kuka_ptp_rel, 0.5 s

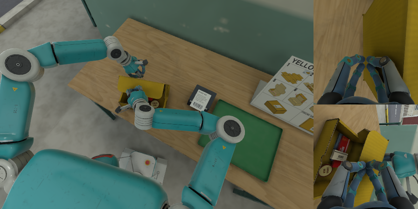R joints 79 37 -64 125 37 -75 114, 455 24 1010, 65 50 -57, 75 -32 58, 4, tips 0 -9 122, 8 0 121, 0 8 121, -8 0 121. L joints 114 35 -110 74 132 -50 92, 570 36 983, 16 -34 -93, -71 -69 13, 10, tips 0 11 123, 11 0 123, 0 -12 123, -12 0 123. Torso joints 394. Base. Camera 178 -185 1632, 36 14 -92, 27 -96 -4

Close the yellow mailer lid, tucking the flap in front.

R: PTP_REL {A1 -6.42, A2 -0.20, A3 -3.91, A4 1.79, A5 -15.31, A6 3.58, A7 3.57}
R: GRIP(10.1)
R: SET_thumb({thumb_x 0.0, thumb_y -6.3, thumb_z 4.3})
R: SET_index({index_x 8.5, index_y 0.0, index_z 5.7})
R: SET_middle({middle_x 0.0, middle_y 8.5, middle_z 6.1})
R: SET_ring({ring_x -11.0, ring_y 0.0, ring_z 6.5})
L: PTP_REL {A1 0.15, A2 0.47, A3 -0.42, A4 1.96, A5 -0.63, A6 1.24, A7 1.11}
L: GRIP(10.2)
